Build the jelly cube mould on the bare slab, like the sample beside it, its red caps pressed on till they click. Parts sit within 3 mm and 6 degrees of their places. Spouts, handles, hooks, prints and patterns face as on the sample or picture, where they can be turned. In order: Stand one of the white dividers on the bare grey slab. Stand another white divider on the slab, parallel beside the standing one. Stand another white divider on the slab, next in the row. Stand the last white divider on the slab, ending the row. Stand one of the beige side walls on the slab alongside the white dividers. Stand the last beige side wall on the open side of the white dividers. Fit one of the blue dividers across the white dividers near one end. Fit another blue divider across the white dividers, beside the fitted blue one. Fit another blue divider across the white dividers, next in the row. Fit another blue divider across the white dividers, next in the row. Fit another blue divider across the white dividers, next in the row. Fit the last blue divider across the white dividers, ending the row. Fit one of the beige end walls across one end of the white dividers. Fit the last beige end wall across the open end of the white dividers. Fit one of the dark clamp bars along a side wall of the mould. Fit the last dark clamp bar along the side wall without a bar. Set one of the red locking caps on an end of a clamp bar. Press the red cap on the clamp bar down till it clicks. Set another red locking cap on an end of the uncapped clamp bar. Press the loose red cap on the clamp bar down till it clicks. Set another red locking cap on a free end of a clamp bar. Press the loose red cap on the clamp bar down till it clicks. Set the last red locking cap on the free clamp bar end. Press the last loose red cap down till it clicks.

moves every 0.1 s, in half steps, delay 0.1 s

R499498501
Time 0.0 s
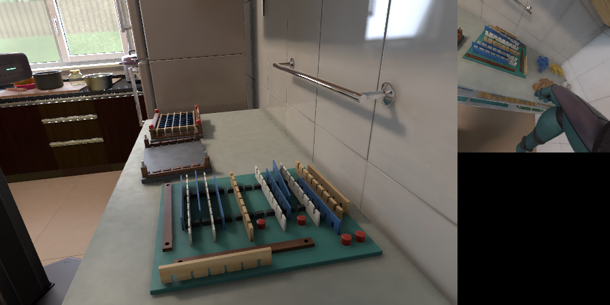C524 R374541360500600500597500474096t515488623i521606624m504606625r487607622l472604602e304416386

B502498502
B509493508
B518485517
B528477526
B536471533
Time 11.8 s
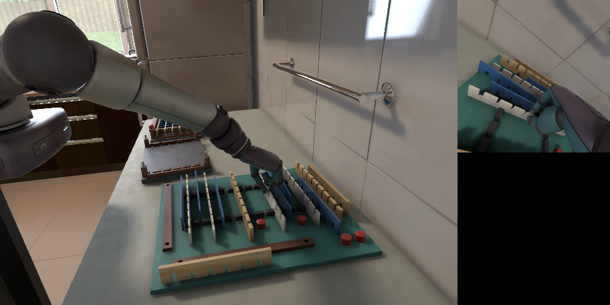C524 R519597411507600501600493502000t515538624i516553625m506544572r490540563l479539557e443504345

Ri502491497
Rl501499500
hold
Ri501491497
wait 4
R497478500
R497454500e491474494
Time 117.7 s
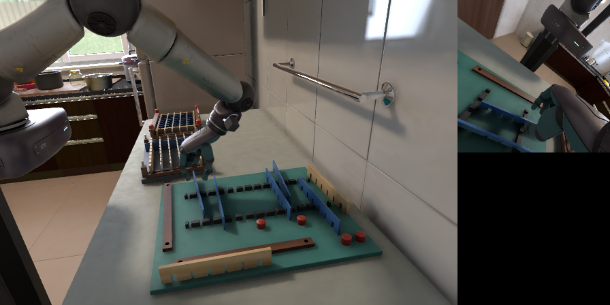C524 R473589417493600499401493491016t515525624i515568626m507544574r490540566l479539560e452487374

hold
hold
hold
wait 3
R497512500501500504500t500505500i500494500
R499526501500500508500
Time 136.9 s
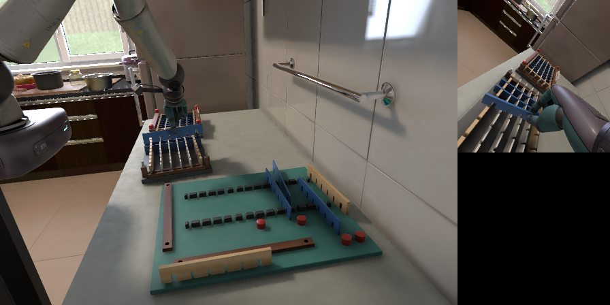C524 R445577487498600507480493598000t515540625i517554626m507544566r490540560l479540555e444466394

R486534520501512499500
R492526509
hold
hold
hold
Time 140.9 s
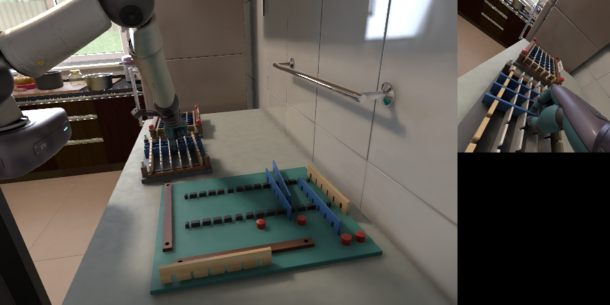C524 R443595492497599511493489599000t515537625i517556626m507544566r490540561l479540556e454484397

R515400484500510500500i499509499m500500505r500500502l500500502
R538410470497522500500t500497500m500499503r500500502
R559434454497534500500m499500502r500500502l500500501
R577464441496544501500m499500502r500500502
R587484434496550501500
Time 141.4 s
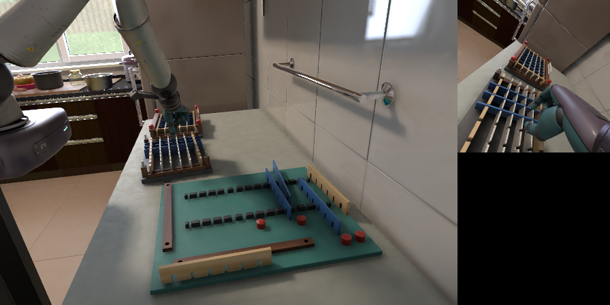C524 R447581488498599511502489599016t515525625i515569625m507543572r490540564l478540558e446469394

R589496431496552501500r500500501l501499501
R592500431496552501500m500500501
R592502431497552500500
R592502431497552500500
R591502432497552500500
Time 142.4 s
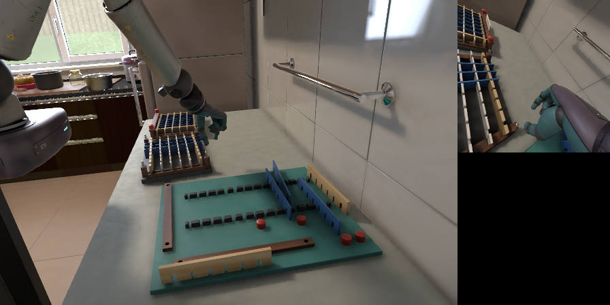C524 R482580463501600507564494576017t515525625i516569625m506543574r490540566l479539559e440461387

R591502432497552497500
R591502429499552499500
R591500432499552499500
R591500432499552499500
R591500432497552497500
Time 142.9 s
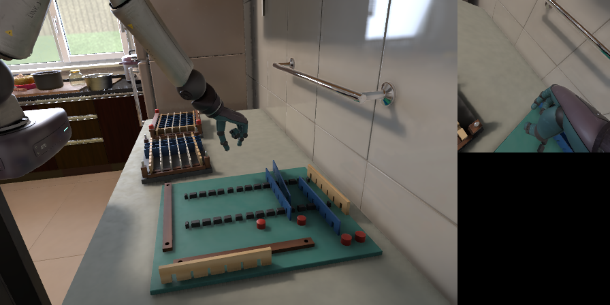C524 R500581450504600504586495550017t515525625i516569625m506543574r490540566l479539559e440460392

R591502432499552496500
R591504432499552496500
R589508433500552497500e507522582
R584512436500548497500e507532590
R577518444500544497500
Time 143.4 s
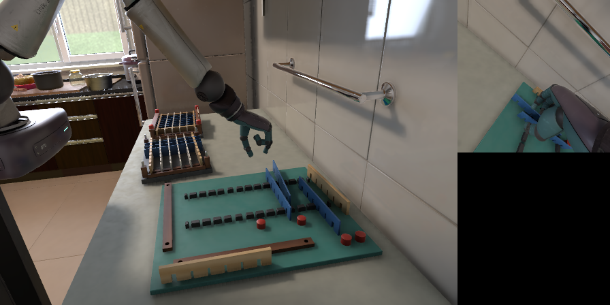C524 R517582437506600502598494518017t515525625i516569625m506543574r490540566l479539559e440461405

R564524454499536496500
R550532465499528496500
R532534475500518497500
R518534484500512497500
R507524490
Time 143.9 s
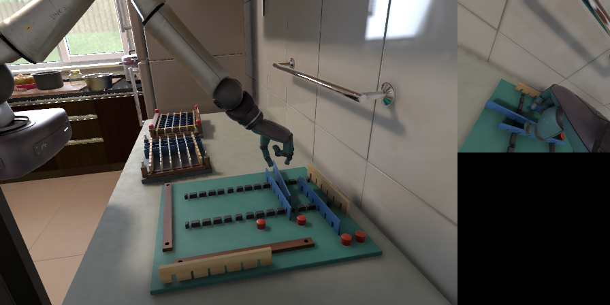C524 R529587428507600500600493495017t515525625i516569625m506543574r490540566l479539559e442469421

hold
R500506497
R499502499
hold
hold
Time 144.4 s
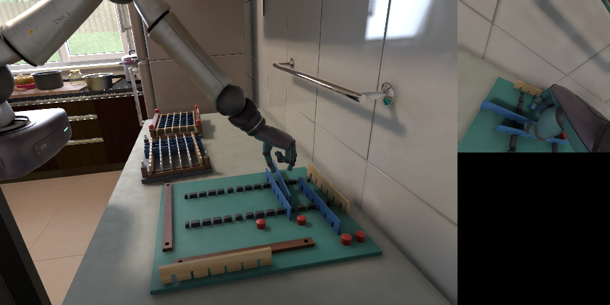C524 R531591427508600500599492492017t515525625i516569625m506543574r490540566l479539559e444472419

hold
R493498527501498499500
R491498552
R488498555
hold
R495498514
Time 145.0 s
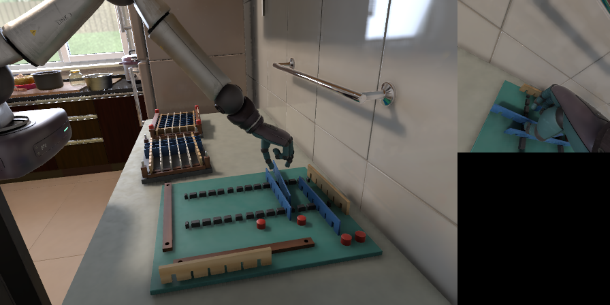C524 R530591434509600500599491493017t515525625i516569625m506543574r490540566l479539559e443472423

hold
hold
hold
R499512499t500507499i499496500
R499524499
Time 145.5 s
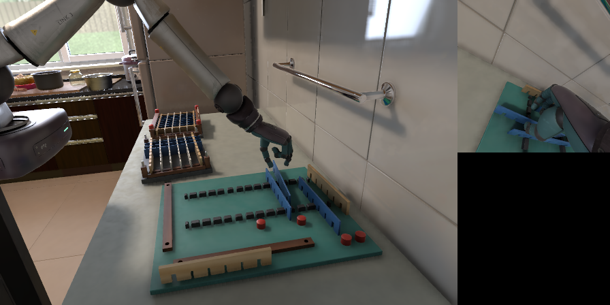C524 R530591435509600500599491493016t515525625i515569625m506543574r490540566l479539559e442473425

R499536496t500506500i500496500
R499538499t500503500i500495500
R497530497t500503500i500495500
Rt500504500i500495500
Rt500504500i501495500
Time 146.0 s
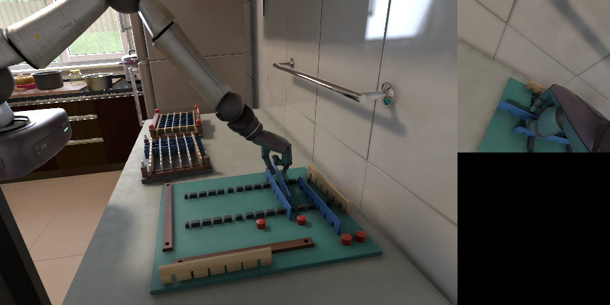C524 R530597435509600500599491493005t515533624i515562625m506543574r490540566l479539559e445476423

Rt500504500i501495500
Rt500504500i501495500
Rt500504500i500495500
Rt500504500i500495500
Ri500495500
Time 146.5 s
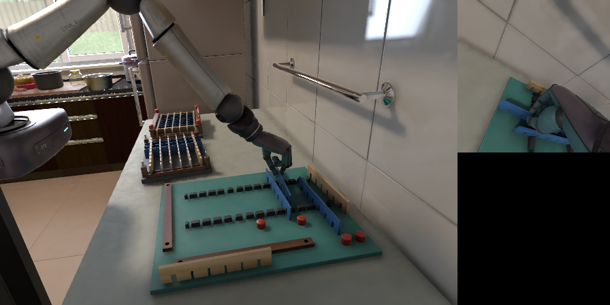C524 R530597435509600500599491493000t515538625i516555626m506543574r490540566l479539559e446477422

Rt501504498i501495498m500500499r500501500
Rt501508497i502492496m500500497r500501498l500500498
R499500499i501494497r500500497
Rt501512497i501492497m500500497r500500497l501500497
Rm500500497r500500497
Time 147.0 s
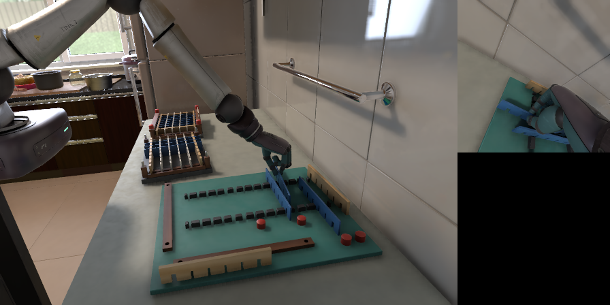C524 R530597435509600500599491493000t515539624i517553625m506543571r490540563l479539558e446477422

Rt501509497l502499500
hold
hold
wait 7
R497478497
R497452497e479470513
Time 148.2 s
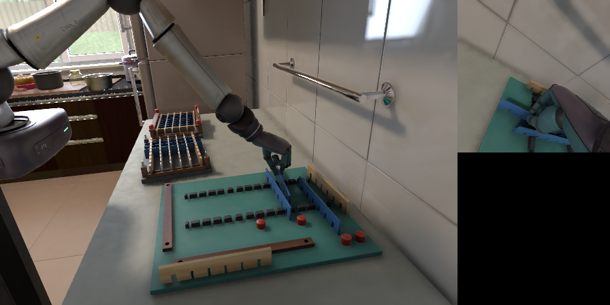C524 R530597435509600500599491493000t515540624i516554626m506543569r491540562l480538557e446477422

R497412497e467442496
R492384500500496500500
R470378510500486500500
R447390521500472500500
R430424529497464500500e449424473
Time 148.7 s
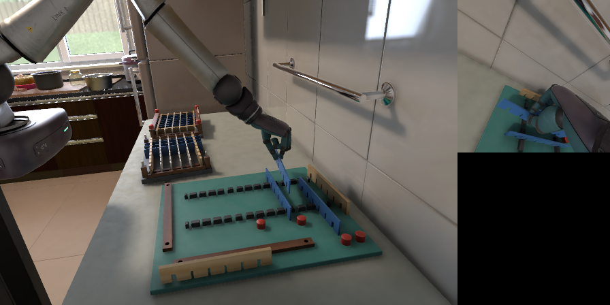C524 R529583435509600501599491495000t515540624i516554626m506543569r491540562l480538557e440466420

R423456534499462501500e468444452
R421482535499460501500e490462424
R416494535499456501500
R407498541500450500500
R400496548500448500500
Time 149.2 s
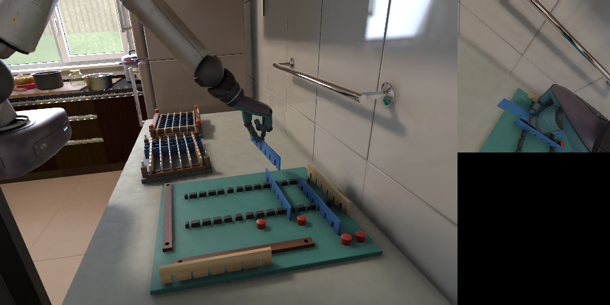C524 R515573442508600501598492519000t515540624i516554626m506543569r491540562l480538557e434455410

R398496551500446500500
R398496551499444499500
R396496550499444499500
R396496550500444497500
R395498548501444499500
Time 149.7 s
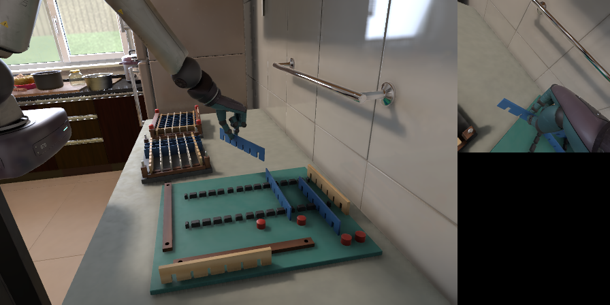C524 R497573452508600503585492552000t515540624i516554626m506543569r491540562l480538557e434453393

R396498550501444499500
R396498550500444500500
R396498550499444499500
R396498550499444499500
R395500548500444497500
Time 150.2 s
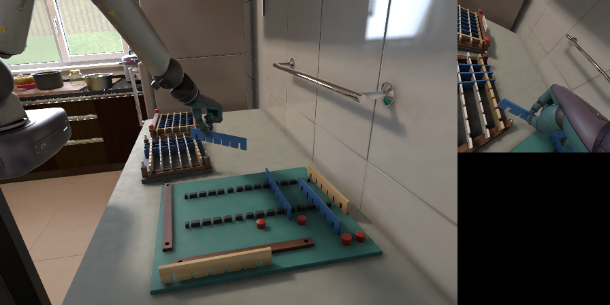C524 R477573462507600505561491579000t515540624i516554626m506543569r491540561l480538557e435455385

R396498547500446497500
R395500548500446497500
R396498550500446497500
R396500550500444497500
R398500548500444497500
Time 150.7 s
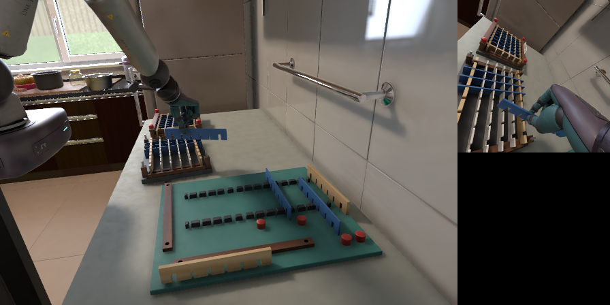C524 R457573471507599507528491595000t515540624i516554626m506543569r491540561l480538557e436457384

R400506545500448497500
R409516542500452497500
R430534532500464497500
R452548521500474500500
R475552509500486500500
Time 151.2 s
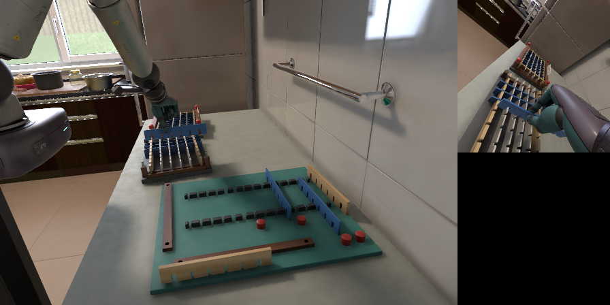C524 R440575481507599509495491599000t515540624i516554626m506543569r491540561l480538557e440460389

R487546504
R494530500
hold
hold
hold
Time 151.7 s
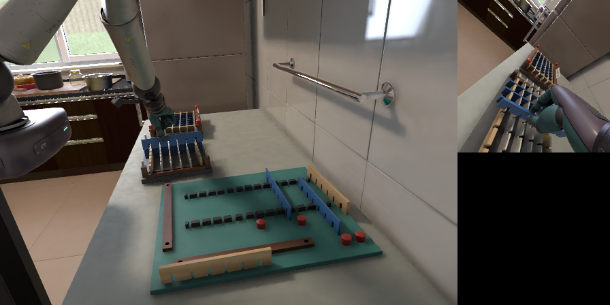C524 R436583482506599509489491599000t515540624i516554626m506543569r491540561l480538557e445468392

hold
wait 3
R500500497
R500504497501498501500
R500510497503498503500
R500512497504496504500
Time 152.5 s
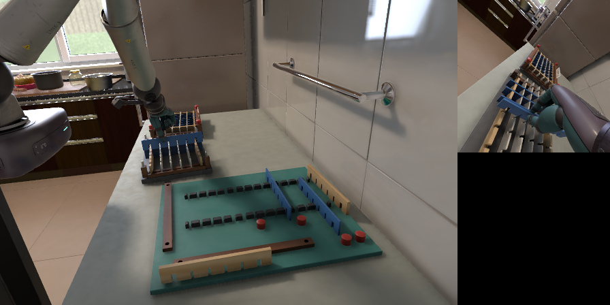C524 R437583482506599510489491599000t515540624i516554626m506543569r491540561l480538557e446468392

R500514497
R500514497
R499516499
R497516497
R497516497
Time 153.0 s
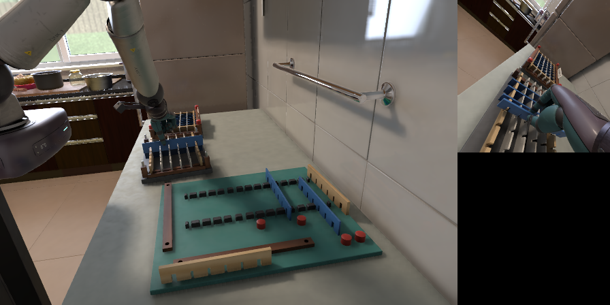C524 R437586482504599511487489599000t515540624i516554626m506543569r491540561l480538557e449473389

R497514497
R499514499
R499514499
R499514499
R499516499
